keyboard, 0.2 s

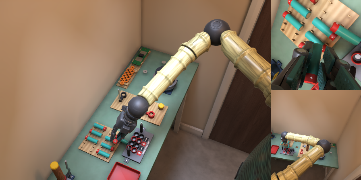R -95 1077 636, -45 89 -7, 89 43 -14, 20. Base. Camera 1195, 0 76 65, 100 0 0

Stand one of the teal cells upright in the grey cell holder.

> d19 r5 k9 e8 l1 x9
